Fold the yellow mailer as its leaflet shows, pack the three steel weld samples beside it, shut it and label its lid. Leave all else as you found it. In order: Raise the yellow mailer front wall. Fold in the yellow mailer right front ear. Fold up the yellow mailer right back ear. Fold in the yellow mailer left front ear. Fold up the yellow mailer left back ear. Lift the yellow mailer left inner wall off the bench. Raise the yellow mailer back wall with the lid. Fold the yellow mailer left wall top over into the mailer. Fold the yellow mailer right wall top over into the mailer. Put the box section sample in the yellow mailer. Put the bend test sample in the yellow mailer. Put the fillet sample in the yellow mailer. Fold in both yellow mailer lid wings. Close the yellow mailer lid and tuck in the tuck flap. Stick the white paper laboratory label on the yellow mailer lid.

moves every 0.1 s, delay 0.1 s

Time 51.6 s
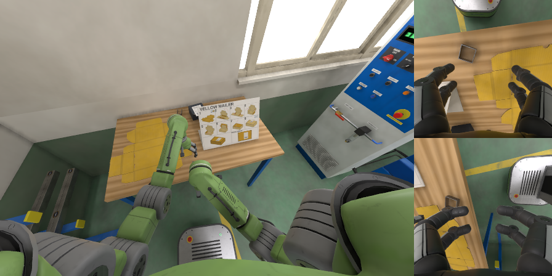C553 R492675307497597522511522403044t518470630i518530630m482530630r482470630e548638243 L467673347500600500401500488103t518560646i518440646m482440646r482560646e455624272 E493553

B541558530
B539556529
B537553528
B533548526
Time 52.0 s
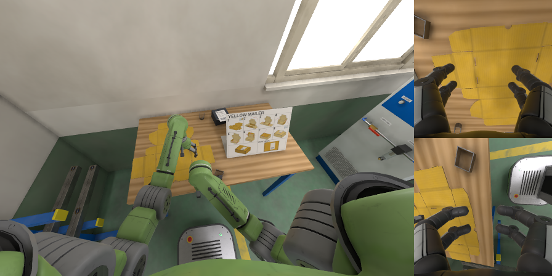C553 R492675306497598522511522403044t518470630i518530630m482530630r482470630e552637240 L467673347500600500401500488103t518560646i518440646m482440646r482560646e459624270 E493553

B530543523
B526537519
B522530515
B516522512
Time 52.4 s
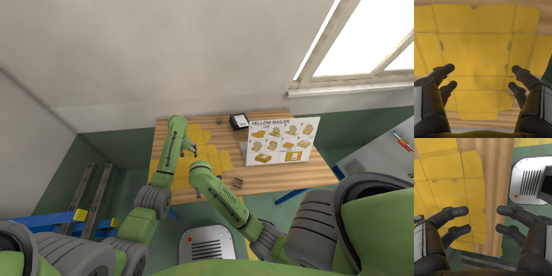C553 R493675306498597522511522403044t518470630i518530630m482530630r482470630e551637241 L468673347500600500401500488103t518560646i518440646m482440646r482560646e458624271 E493553

B510515508
B505507504
hold
hold
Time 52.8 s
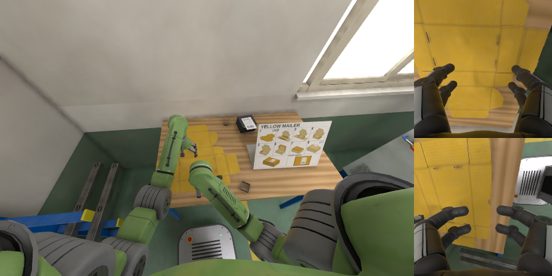C553 R493675306498597522511522403044t518470630i518530630m482530630r482470630e549637242 L468673347500600500401500488103t518560646i518440646m482440646r482560646e456624271 E493553

hold
hold
hold
hold
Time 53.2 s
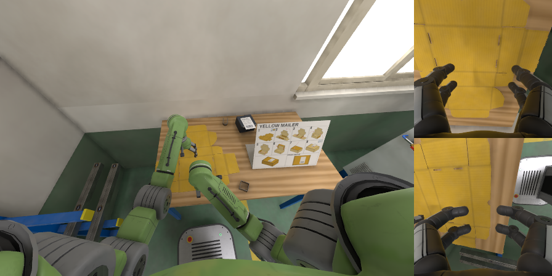C553 R492675307497597522511522403044t518470630i518530630m482530630r482470630e547638243 L467673347500600500401500488103t518560646i518440646m482440646r482560646e454624273 E493553

hold
hold
hold
R497519502 L501523500
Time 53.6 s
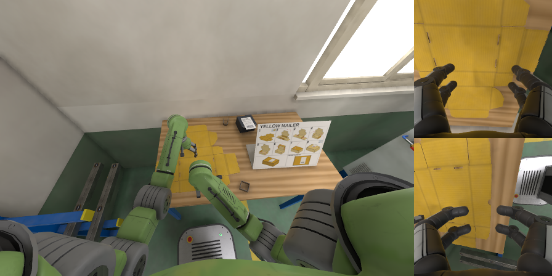C553 R492675307497597522511522403044t518470630i518530630m482530630r482470630e548638243 L467673347500600500401500488103t518560646i518440646m482440646r482560646e455624272 E493553

R492538505 L501546502
R491545507 L500554503
R492540506 L500547503
R494535504 L500539501
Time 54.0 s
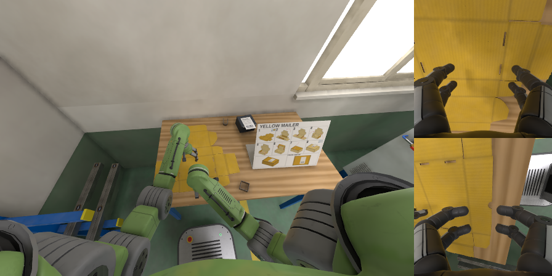C553 R489690309498598522511522403044t518470630i518530630m482530630r482470630e547640244 L467690348500600499401500488103t518560646i518440646m482440646r482560646e455628273 E493553

R495531502 L500531499
R497526501 L501525498
R499521500 L500521498
R500516500 L500516500
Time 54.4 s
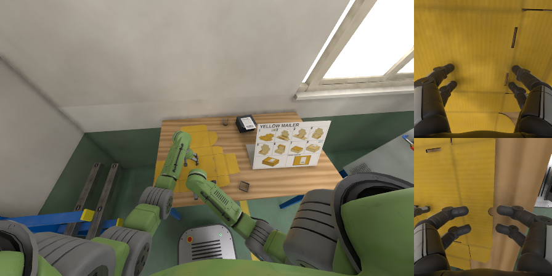C553 R487703311498598522511522403044t518470630i518530630m482530630r482470630e546643245 L468703349500600500401500488104t518560646i518440646m482440646r482561646e455632273 E493553

R500514500 L499516498500500500500
L500517495i500500501r500499501
R499504504 L500517493m500500501
R499502507 L500517492
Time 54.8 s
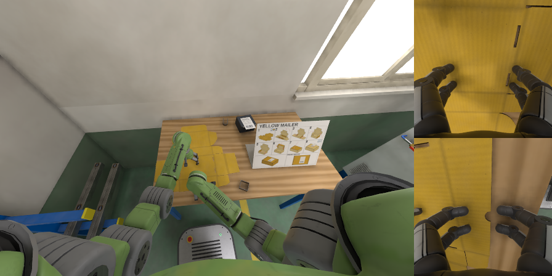C553 R487707312497597522511523403044t518470630i518530630m482530630r482470630e545643247 L468704350500600501401501488104t518561646i518441646m482440646r482561646e455632275 E493553

R499502510
R499501510 Lt500499501r500498502
R500501509501500500500i500501501m500501501 Li500499501r500497502
R500500507
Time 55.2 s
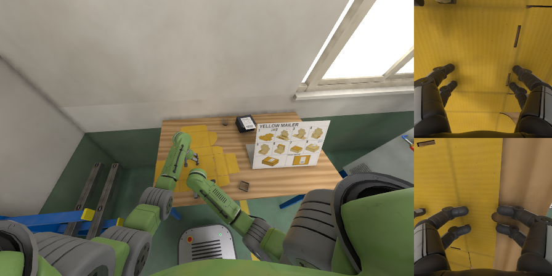C553 R486706315497597522511522403046t518470630i518532630m482532630r482470630e544643248 L468703350500600502401500488104t518561646i518441646m482441647r482561646e455632274 E493553

R500500506i500498501m500498501 Lt500498501m500499500
R500498506i500497501m500497501 Li500498501r500497501
R500495507i500496501m500496501
R499492508i500494500m500494500 Lm500499500r500496501
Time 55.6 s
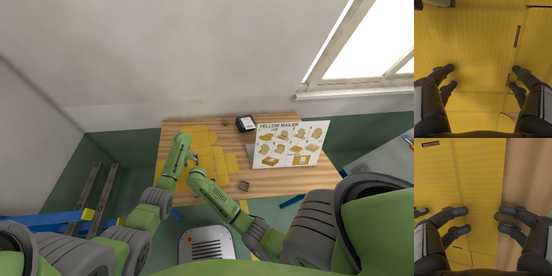C553 R486706315497597522511522403049t518470630i518534632m482534632r482470630e544643249 L468703350500600502401500488104t518561647i518441646m482440647r482561647e455632274 E493553

R499490508
R499489509i500491498m500491498 Li500498501
R499489509i500489497m500489497 Lm500499500
R499487509i500488496m500487496 Lt500498500
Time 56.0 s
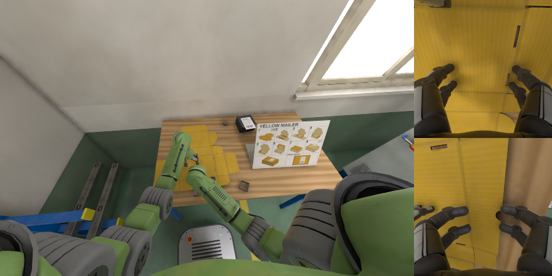C553 R487702316497597522512522403051t518470630i518537633m482537633r482470630e543643249 L468703350500600501401500488104t518560647i518440647m482440647r482561647e455632275 E493553

R498486510i500486496m500486496 Li500498501r500496501
R498486511i500485495m500485495
R498486512i500485495m500484495
R498487514i500484495m500484495 Lr500496501
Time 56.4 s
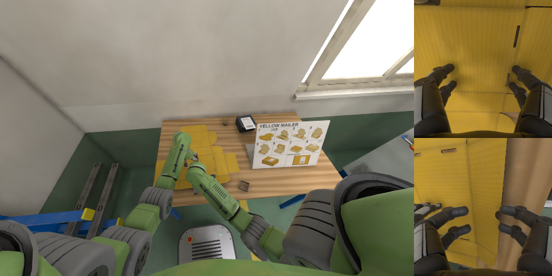C553 R486697318497597522512522403048t518470630i518534631m482534631r482470630e542642251 L468703351500600502401501488104t518560646i518440647m482440647r482561646e455632275 E493553

R499490513m500485495 Lm500501500
R506493501504501501500i500487496
R514498487507501501500i500490498m500490498 Lr500495501
R522509480507500501500i500502501m500502502
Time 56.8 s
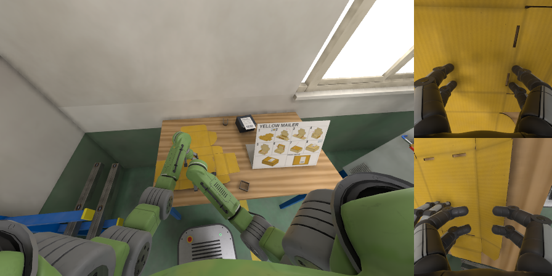C553 R489693317497596527511527404035t518469630i518520627m482520627r482470630e546642246 L468703350500600501401501488104t518560646i518439647m482440647r482560646e455632274 E493553

R527520484506500500500i500508503m500508503
R528527494505500500500i500510503m500510503 Lr500495502
R526527504i500507502m500507502 Li500499501
R517517515502500500500 Lt500499501
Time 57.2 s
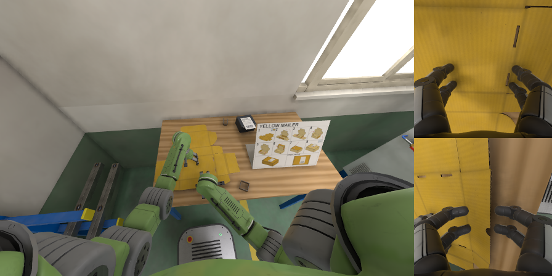C553 R498701313496594533511533406042t518470630i518528630m482528630r482470630e553642239 L467703350501600501401501488104t518560646i518440647m482440647r482561646e455632274 E493553

R507506521501500500500
R501495518500500500500
R500489510498500500500
R498483510496500500500 Lr500494502
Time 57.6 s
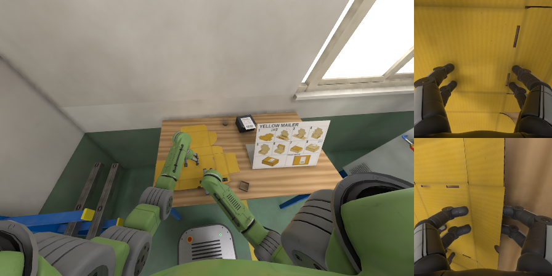C553 R502702320496594533511533406045t518470630i518530631m482530631r482470630e552643239 L468703350500600501401500488104t518560647i518440647m482440647r482561647e455632274 E493553

R498480515494500499500
R497481520493500499500i500499500
R496483525492500499500m500498499
R496487530492500499500i500497499 Lt501498500
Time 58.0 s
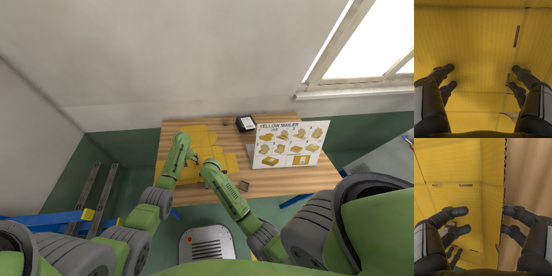C553 R501695326497597524512524404047t518470630i518533631m482533631r482470630e545642248 L468703350500600501401500488104t518560647i518440647m482440647r482561647e455632274 E493553

R496492533493500499500i500496499m500496498 Li500499500
R496499533494500499500m500495498 Lr500493501
R496505531494500499500i500495499
R497509526495500499500m500495499 Lt500499500
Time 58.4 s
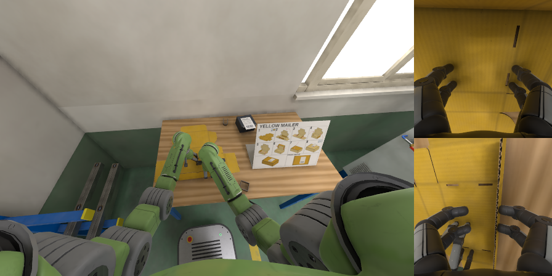C553 R499694338498599515512515402047t518470630i518532631m482532631r482470630e537639262 L468703350500600502401500488104t519560647i518439646m482440647r482560647e455632274 E493553

R497511522496501499500i500495499m500495499
R498511517m500495499 Li500500501
R499510513499500500500i500495498m500495499
R499508508
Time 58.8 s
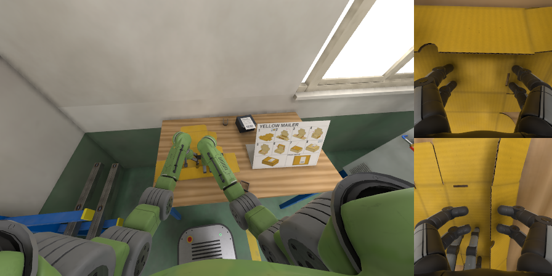C553 R499698345499599510512510401047t518470630i518533630m482532630r482470630e534638270 L468703350500600502401500488104t519560646i518439646m482440647r482560646e455632274 E493553

R500503506i500493499m500493500
R501484504 Lt500499501
R504466501i500492500m500492500
R512466492m500493500 Lr500493502
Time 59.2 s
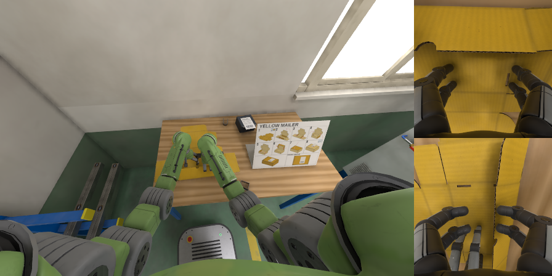C553 R499691345499599511512511401042t518470630i518527630m482527630r482470630e534637270 L468703350500600501401500488105t519560647i518439646m482440647r482560646e455632274 E493553

R521476483i500501500m500499500 Lt499499501i500501502
R533486476i500504500m500503500
R543493474i500504501m500505500e519507470
R547499477496500499500i500503501e516505475
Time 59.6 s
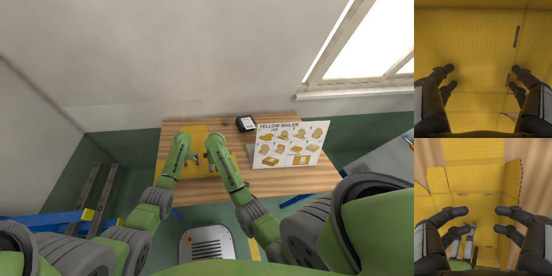C553 R512683336498599512512512401043t518470630i518528630m482528630r482470630e541638260 L468703350500600501401500488104t519560647i518440647m482440647r482561647e455632274 E493553

R546503482493500499500e511502484 Lt499499500i500501501
R546506487492500499500e508500491
R543510490492500499500
R528507494 Lr500492502
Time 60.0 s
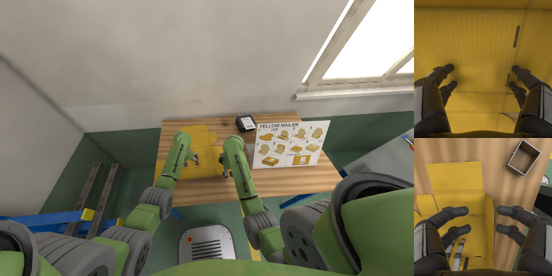C553 R531685330499600502512502401044t518470630i518530631m482530630r482470630e545638255 L468703350500600501401500488104t518560647i518440647m482440647r482561647e455632274 E493553

hold
R501501500
hold
hold
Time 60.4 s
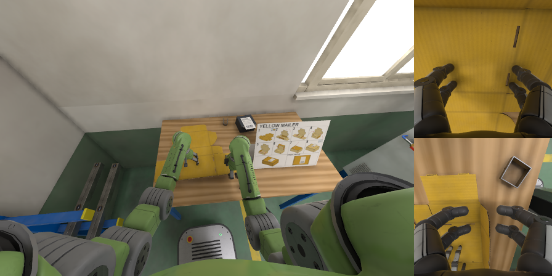C553 R534686329499600501512501401044t518470630i518530631m482530630r482470630e545638254 L468703350500600501401500488104t518560647i518440647m482440647r482561647e455632274 E493553

hold
Li500501501r500491502
Lt500499500
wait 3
Lm500499500
R500501502
hold
hold
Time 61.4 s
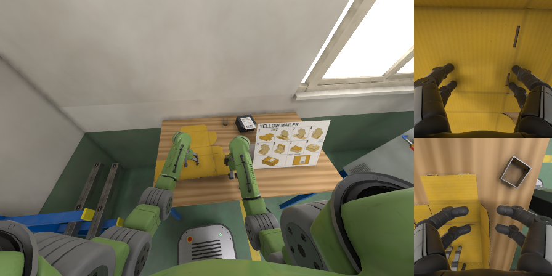C553 R534686329499600501512501401044t518470630i518530631m482530630r482470630e545639254 L468703350500600502401500488104t518560647i518440646m482440647r482560647e455632274 E493553

hold
R500521501499500499500
R501541500 Li500502501m500500499r500490501
R501547502
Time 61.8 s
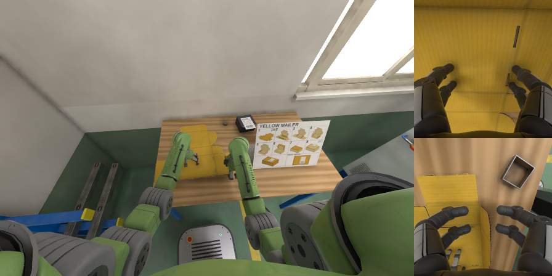C553 R534694329500600499512499401044t518470630i518530631m482530630r482470630e545640254 L468703350500600502401500488104t518560647i518439646m482440647r482560646e455632274 E493553

R500539507
R498523517
R495508527 Lt500500501m500500501r500490502
R489500534
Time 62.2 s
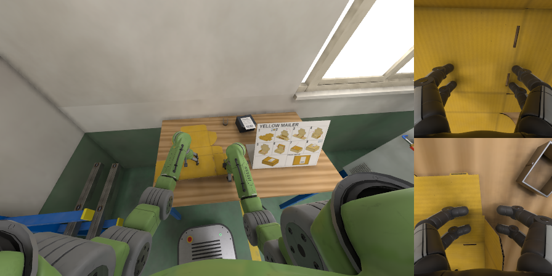C553 R533705335500600499512499401044t518470630i518530631m482530630r482470630e544642260 L467703350500600501401500488105t518560646i518439646m482440646r482560646e455632274 E493553

R483499533
R476498528
R471498522m500499500 Lr500490502
R466498513
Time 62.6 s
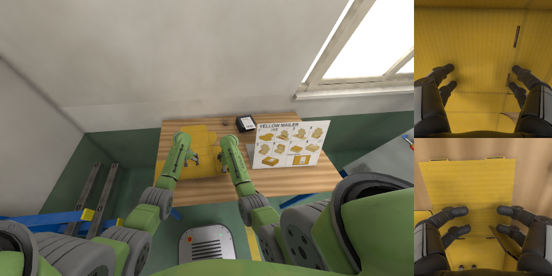C553 R526704346500600499512499401044t518470630i518530631m482531630r482470630e541640270 L467703350500600501401500488105t518560647i518440646m482440647r482560646e455632274 E493553

R463499505m500498500
R463500499 Lt500499500
R465500494m500499501
R470502485
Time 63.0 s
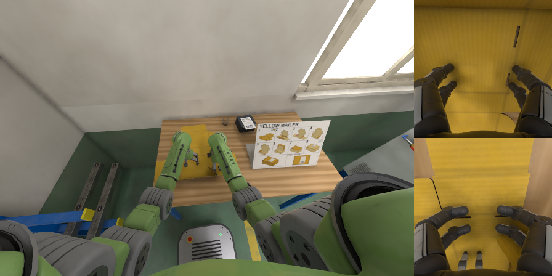C553 R509704347500600500512500401044t518470630i518530631m482529630r482470630e535637275 L468703350500600501401500488105t518560647i518440646m482440647r482560646e455632274 E493553

R478504479 Li500502502
R497504496
R517503516 Lr500491503
R531502523m500501500
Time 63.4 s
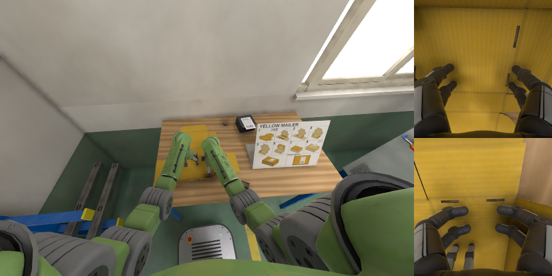C553 R507705345500600500512500401044t518470630i518530631m482529631r482470630e535638275 L468703350500600501401500488104t518560647i518439647m482440647r482559646e455632274 E493553

R538500517500502500500
R537492514499510500500 Li500503501
R531482516498520501500 Lr500491502
R521475521497529502500
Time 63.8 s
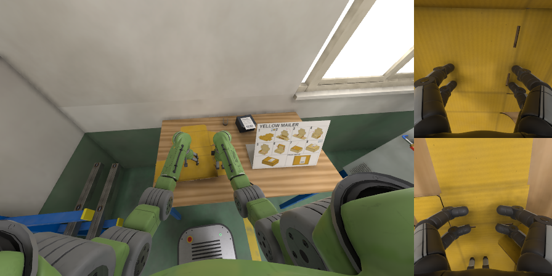C553 R521701352499600498497498400044t518470630i518530631m482530631r482470630e539636278 L468703350500600502401500488104t518560647i518440647m482440647r482560647e455632274 E493553

R513474525497535502500
R506480526496538502500
R501490525496538503500 Lt500501500
R499496524496538503500
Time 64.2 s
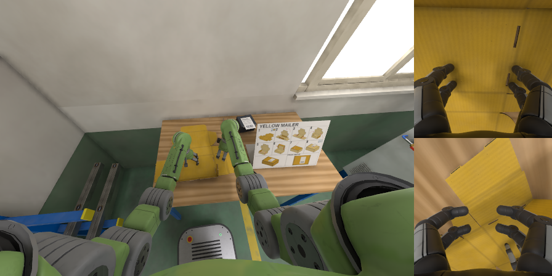C553 R525693362493600495447492415044t518470630i518530631m482530631r482470630e540629289 L468703350500600502401500488104t518560647i518440646m482440647r482560647e455632274 E493553

R499498523497538502500
R498500523497537502500
R497503522497537503500 Lm500500499
R494510522497538503500 Li500502502
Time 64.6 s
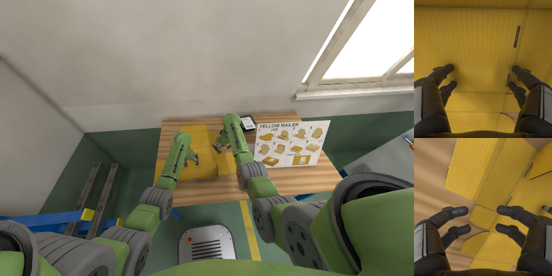C553 R524693371487599495411486456044t518470630i518530631m482530631r482470630e540623298 L468703350500600502401500488104t518560647i518440646m482440647r482560647e455632274 E493553

R492517520497536503500
R494513512498522501500
R498505504500508500500
R500501501501501500500 Lm500500501
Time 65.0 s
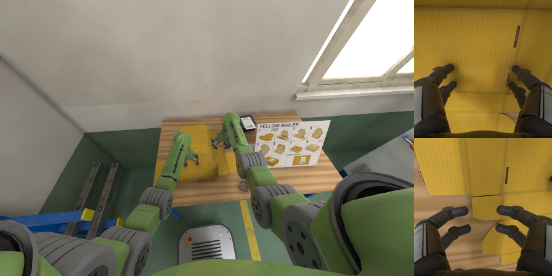C553 R522697376483599497402483489044t518470630i518530631m482530631r482470630e540620304 L468703349500600501401500488104t518560647i518440647m482440646r482560647e455632273 E493553

R500501500
hold
hold
hold
R499514501 Lt501500500
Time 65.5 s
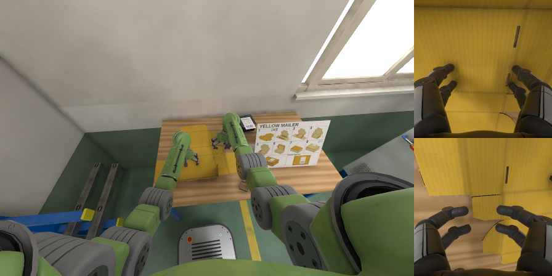C553 R522698376483599498402483488044t518470630i518530631m482530631r482470630e540620303 L468703350500600501401500488104t518560647i518440647m482440647r482560647e455632274 E493553

R499527502500499500500
R499526501 Li500502501
R500516501
R500508500
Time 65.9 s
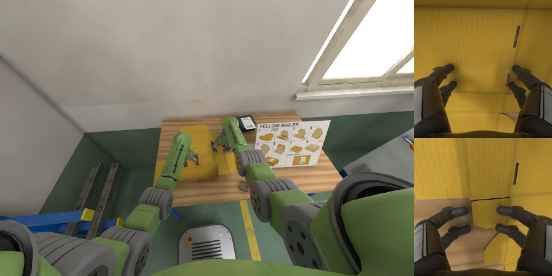C553 R522707377483599497402483488044t518470630i518530631m482530631r482470630e540619306 L468703349500600501401500488104t519560647i518440647m482440647r482560647e455632273 E493553

R499503500 Lr500490502
R495503499t500500501r500499501 Lt499500499
R491503499
R489503499500500501500 Lt499500500
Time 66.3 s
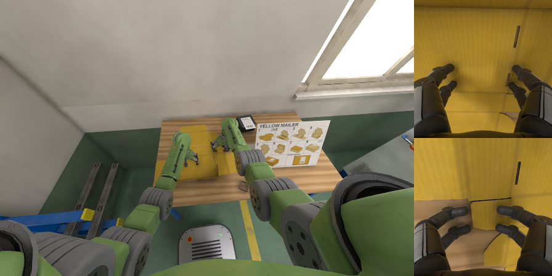C553 R520707377483599498402483488044t518470630i518530631m482530631r482470630e539619307 L468703350500600502401500488104t518560646i518440646m482440647r482560647e455632274 E493553

R490503498 Lm500500499
R492502498t500501501r500500501
R494502498t500501501i500499500m500498499
R495500499t500504499i500495498m500495498r500506498
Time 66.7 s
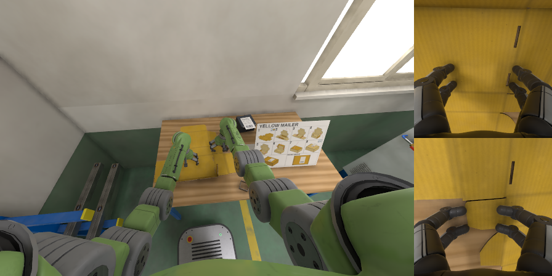C553 R518706377483599498402483487048t518466631i518530631m482530631r482467631e538620306 L467703350500600501401501488104t518561646i518441646m482440646r482561646e454632274 E493553

R495497499t500506499i500494498m500493498r500508498
R494493499 Lt501499501m500500501r500489502
R493490498m500497499 Li500501502
R492488498e498504494
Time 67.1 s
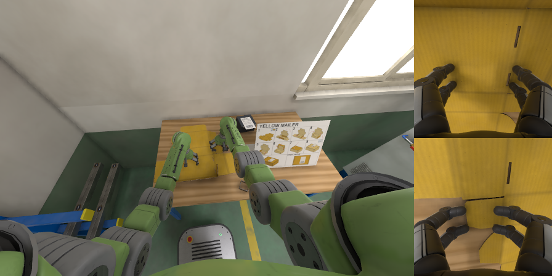C553 R518704376483599498402483487043t518466632i518524629m482524629r482467631e538620305 L467703349500600501401500488104t518561647i518441646m482440646r482561646e454632273 E493553

R490487498e498503495 Lt500498500
R488486498t500505498i500501500m500502500r500506498e497502496
R486486498t500504499i500502501m500503501 Li500500501
R484487497i500503501r500504499 Lr500489502
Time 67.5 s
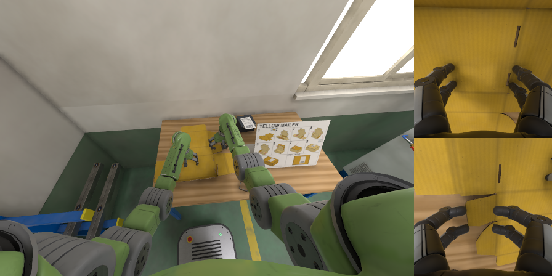C553 R516697376483599498402483488042t518467631i518525629m482524629r482468630e537621303 L467703350501600501401501488104t518560646i518440647m482440647r482560646e454632274 E493553

R483488497t500503500m500502501 Lr500489502
R480489497
R478491497t500503500r500504500
R475494496t500504500i500499500r500505500
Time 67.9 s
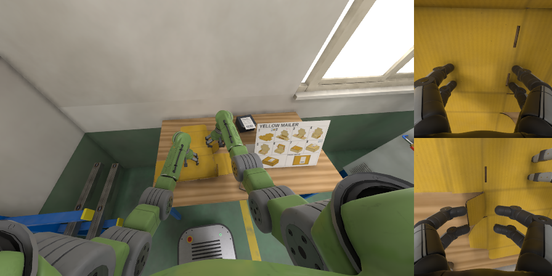C553 R510690376483599498402483488043t518468630i518527630m482526630r482469629e535620302 L467703350500600501401501488104t518560646i518440647m482440647r482560646e455632274 E493553

R474497496 Lm500501499
R473500496i500499500
R474503496i500501500m500501500r500500501
R475506496i500502500m500502500
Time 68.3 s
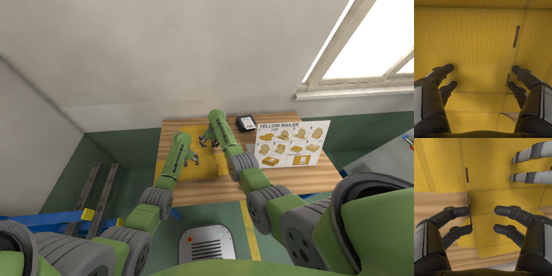C553 R499689374483599498402483488038t518472629i518526630m482526630r482473629e531618302 L468703350500600501401500488104t518559646i518439646m482441646r482559646e455632274 E493553

R477509496r500498501 Lt501499501
R479512497t500499501i500502501 Lm500499501r500490503
R480515497m500501501
R484516499 Lt501500500i500502501
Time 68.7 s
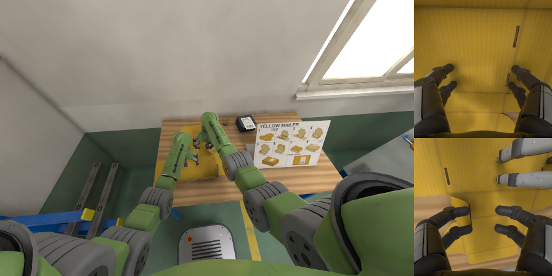C553 R490694373483599498402483488041t518472630i518528630m482528630r482472630e526617303 L468703350500600501401500488104t519559647i518439646m482440647r482559647e455632274 E493553

R488516499i500498500m500498500r500500501 L500514493499501500500t500499500i500503501m500502500r500494501
R492515500t500499500i500501500m500501500r500499500 L500497493499502500500t500496500i500507501m500506501r500493501
R494514499 L497476491499505500500t499490501i500515502m500515502r500485502
R496511499i500502500r500498500 L486458490500515500500t500480500i500530500m500529500r500472499
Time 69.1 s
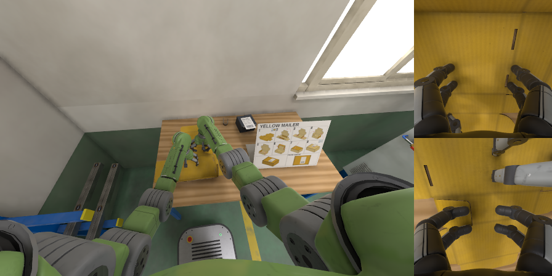C553 R486700371483598497402483488042t518471630i518529631m482528630r482472630e524616303 L467699346500600500400500491094t519555647i518446647m482445648r482553648e455632269 E493553

R497504497t500498500i500503500m500503500r500497501 L472454485500525500500t500470497i500543494m500543494r500459493
R500492496t500494505i500508507m500508507r500490508 L471468483499525500500t500507499i500495498m500494498r500506498
R501491496t500491511i500513514m500513514r500483516 L483486490499514500500t500511500i500486500m500486500r500514500
Rt500486514i500512513m500512513r500482516 L495497497t500509500i500485496m500485497r500515496
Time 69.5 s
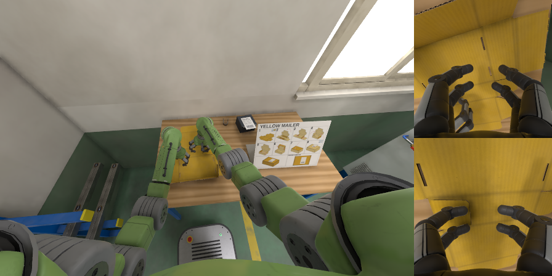C553 R486699371483598498402483487052t518467633i518534635m482534634r482465635e524617303 L458686342500600501402500519059t519542647i518467646m482467647r482532646e452631265 E493553

Rt500485511i500514509m500514509r500479511 Lt500492493i500505487m500504488r500496487
Lt500488490i500511485m500511484r500489485
R501500499500500500500 L501500500500500500500t500489487i500509489m500510488r500491489
Rr500492500 Lt500490489i500503495m500503494r500497495
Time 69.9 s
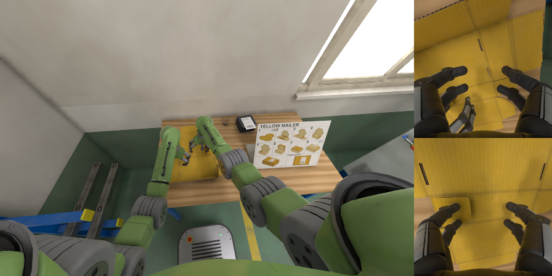C553 R486698372483599499402483487084t518451647i518550646m482550646r482447649e524617303 L458686342500600500402500520055t519538639i518467634m482467634r482533634e451631265 E493553

Rt500499499 Lt500491495i500504499m500504499r500496499
Rr500497499 Lt500491501i500515494m500515494r500485494
Rr500499499 Lt500486498i500525488m500525488r500475488
Rr500500498 L500499499t500487493i500523488m500523488r500478488
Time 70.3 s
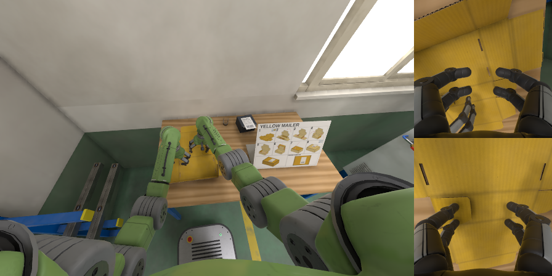C553 R486699372483599499402483487086t518449646i518551646m482551646r482443649e524617303 L458686342500600500402500520026t519524633i518482626m482482626r482518626e451631265 E493553

R504492497r500501498 L491495494500506500500t500506497i500488504m500488504r500512504
R506480494499500501500r500502498 L478490487500515501500m500480509r500520509
R508478489499500499500r500503499 L473491481500525501500
R508485484500500495500t500499500m500501500 L476496478499533500500
